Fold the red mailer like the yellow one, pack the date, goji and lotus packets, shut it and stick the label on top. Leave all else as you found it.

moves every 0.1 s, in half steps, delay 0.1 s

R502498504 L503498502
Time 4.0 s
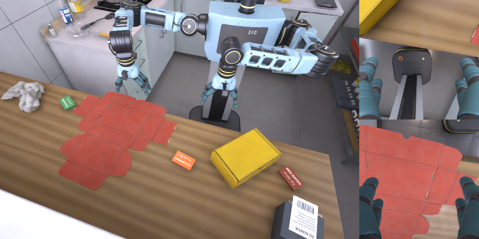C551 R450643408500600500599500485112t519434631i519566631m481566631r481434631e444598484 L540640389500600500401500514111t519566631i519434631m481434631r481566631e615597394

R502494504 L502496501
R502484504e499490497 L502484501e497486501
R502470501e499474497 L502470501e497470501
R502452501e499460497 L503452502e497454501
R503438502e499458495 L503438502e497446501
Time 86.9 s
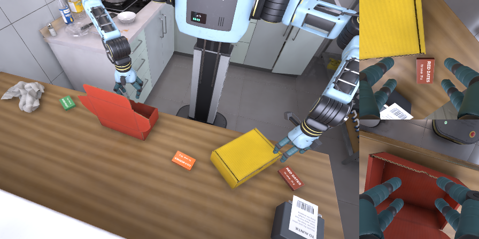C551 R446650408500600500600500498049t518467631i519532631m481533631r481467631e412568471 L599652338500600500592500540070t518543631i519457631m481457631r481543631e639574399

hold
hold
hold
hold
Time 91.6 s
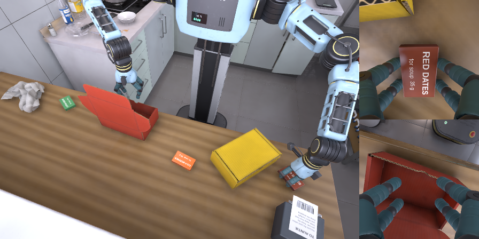C551 R446650408500600500600500498049t518467631i519532631m481533631r481467631e412568471 L609680325500600500592500540046t518531631i519468631m481469631r481532631e625585389

L498426503
L490382505
L473362514500504500500
L434382533500514500500e529452517
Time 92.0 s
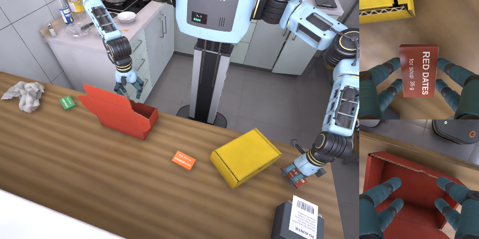C551 R446650408500600500600500498049t518467631i519532631m481533631r481467631e412568471 L609669325500600500592500540046t518531631i519468631m481469631r481532631e631579392

L395416551500522500500e514464508
L364454568500528500500e494476494
L348476574501532498500
L342486578503532499500
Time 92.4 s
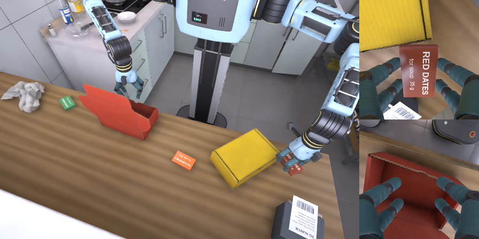C551 R446650408500600500600500498049t518467631i519532631m481533631r481467631e412568471 L593655333500600499596500529046t518531631i519468631m481469631r481532631e632574393

L342490578502534501500
Re500500500 L341490579502534501500e439492459
L341492579502534501500e429494455
L341490579502532501500e414494453
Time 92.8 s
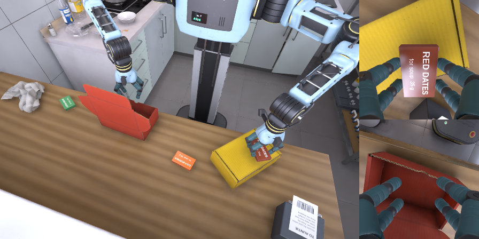C551 R446650408500600500600500498049t518467631i519532631m481533631r481467631e412568471 L567654345501600499599499511046t518531631i519468631m481469631r481532631e624573387

L342492578501532503500e406496455
L342492578501532503500e395498458
L342490578501534503500e383500462
L342490578502534501500e376498470
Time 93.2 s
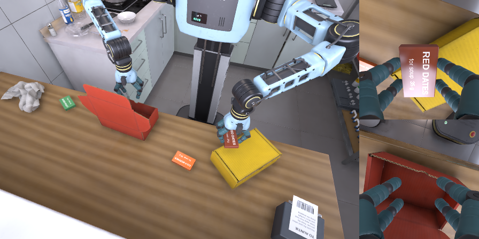C551 R446650408500600500600500498049t518467631i519532631m481533631r481467631e412568471 L542652357500600500600499493046t518531631i519468631m481469631r481532631e608572380

L343490579500534500500
L344492577499532502500
L347492576501532503500
L369492566501528503500
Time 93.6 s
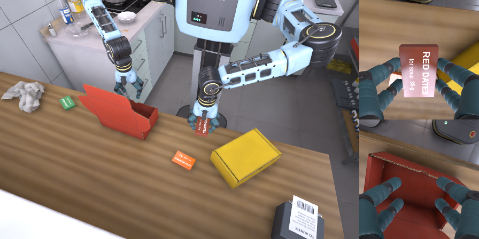C551 R446650408500600500600500498049t518467631i519532631m481533631r481467631e412568471 L516651369501600500597499474046t518531631i519468631m481469631r481532631e586573377

L396494552501522503500e402508511
L436496534
hold
hold
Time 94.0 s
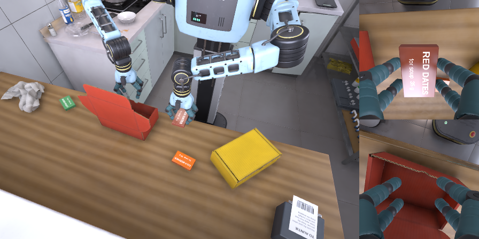C551 R445650408500600500600500498049t518467631i519532631m481533631r481467631e412568471 L500650377501600500593499464046t518531631i519468631m481469631r481532631e573574379

hold
hold
hold
hold
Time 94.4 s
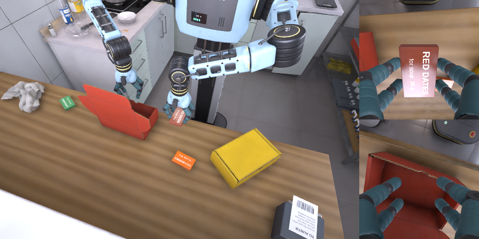C551 R445650408500600500600500498049t518467631i519532631m481533631r481467631e412568471 L499650377500600500593500463046t518531631i519468631m481469631r481532631e573574379

hold
L504498500
hold
L504498500
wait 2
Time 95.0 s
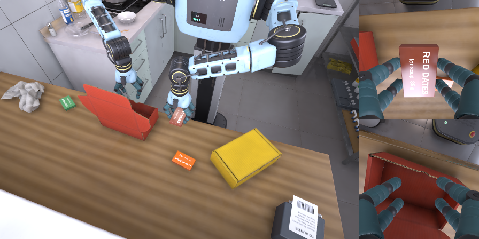C551 R446650408500600500600500498049t518467631i519532631m481533631r481467631e412568471 L499650377500600500593500463046t518531631i519468631m481469631r481532631e573574379

B500497500
B500490500
B500478500
L498500503 B500466500
B500456500
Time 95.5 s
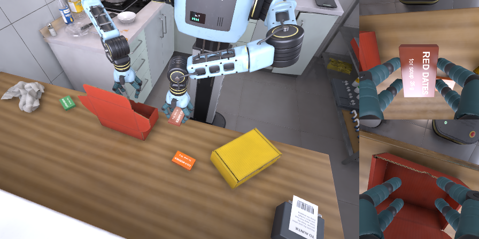C551 R441650410499600500600501498049t518467631i519532631m481533631r481467631e405568474 L495650378499600500593501463046t518531631i519468631m481469631r481532631e566574382

B501448500
B501443500
B501440500
L502498501 B500440500
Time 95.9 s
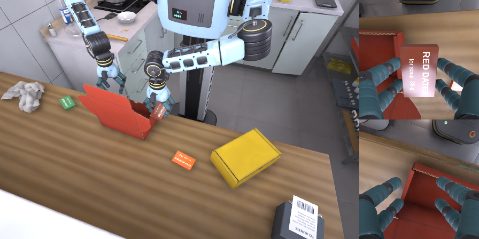C551 R420650418500600500600500498049t518467631i519532631m481533631r481467631e383568482 L474650387500600500593500463046t518531631i519468631m481469631r481532631e545574390

B500443501
B500448501
B500455500
B500464500
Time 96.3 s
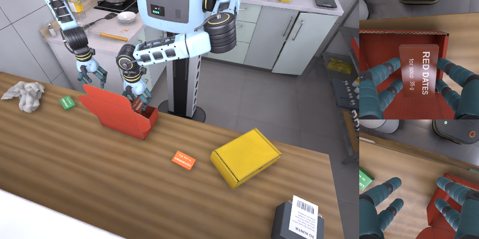C551 R398650426500600500600500498049t518467631i519532631m481533631r481467631e363568490 L452650395500600500593500463046t518531631i519468631m481469631r481532631e524574398

B500475500
B500487500
hold
hold
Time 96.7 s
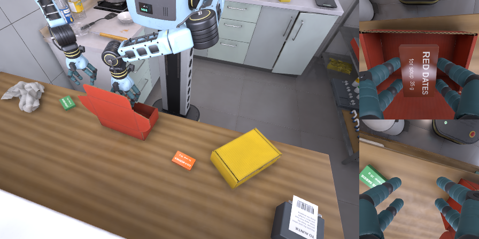C551 R389650429500600500600500498049t518467631i519532631m481533631r481467631e356568492 L443650398500600500593500463046t518531631i519468631m481469631r481532631e518574400

hold
hold
hold
hold
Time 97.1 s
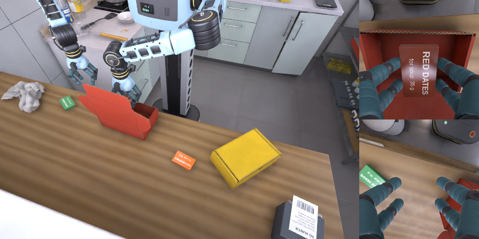C551 R390650429500600500600500498049t518467631i519532631m481533631r481467631e356568492 L444650398500600500593500463046t518531631i519468631m481469631r481532631e518574400

hold
hold
hold
hold
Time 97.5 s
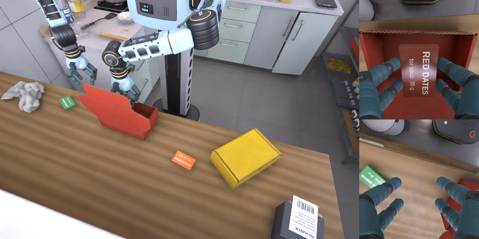C551 R390650429500600500600500498049t518467631i519532631m481533631r481467631e356568492 L444650398500600500593500463046t518531631i519468631m481469631r481532631e518574400

hold
L497518498
L494540494500502500500
L492576490
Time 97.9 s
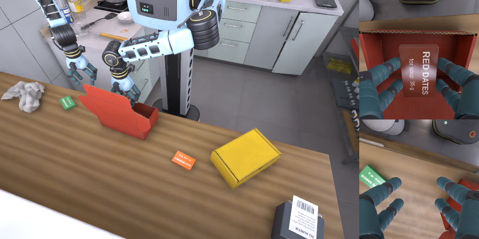C551 R390650429500600500600500498049t518467631i519532631m481533631r481467631e356568492 L443652398500600500593500463046t518531631i519468631m481469631r481532631e517575401

L494602487
L496610488
L497604489e469556516
L500586493
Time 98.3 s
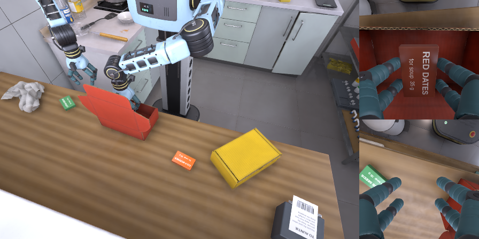C551 R390650429500600500600500498049t518467631i519532631m481533631r481467631e356568492 L442667396500600501593500463046t518531631i519468631m481469631r481532631e512585403

L501568498
L503546499
L503530502
L502516501
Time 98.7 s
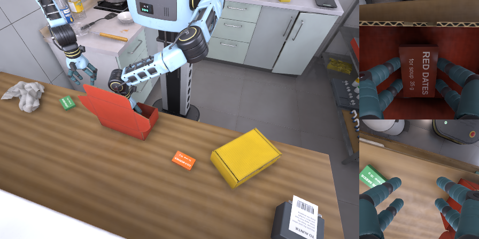C551 R390650429500600500600500498049t518467631i519532631m481533631r481467631e356568492 L442678395500600500593500463046t518531631i519468631m481469631r481532631e510590404

hold
hold
hold
L503498502t500495500i500509499m500508499r500491499
L503496502t500498500i500503500m500503500r500497500
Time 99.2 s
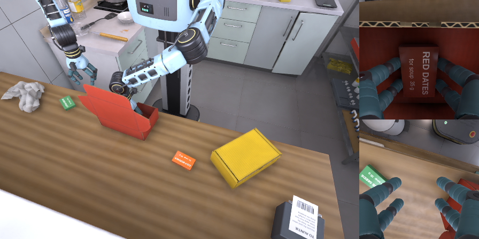C551 R390650429500600500600500498049t518467631i519532631m481533631r481467631e356568492 L442679395500600500593500463047t518531631i519468631m481468631r481532631e510590405

L502492501t500501500i500499500m500499500r500501500
L502484501t500503500i500497500m500497500r500503500
L504454505t500505500i500495500m500495500r500505500
L507420509t500517500i500483500m500483500r500517500
L512380512t500526500i500474500m500474500r500526500e531432479
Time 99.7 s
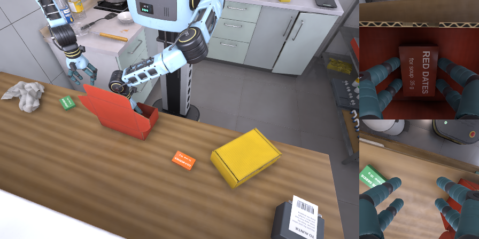C551 R390650429500600500600500498049t518467631i519532631m481533631r481467631e356568492 L442675395500600500593500463056t518536631i519463631m481464631r481536631e512587403

L523356509t500521500i500479500r500521500e546416478
L561370492497502501500
L604404471495502501500m500495499
L639448451493504503500
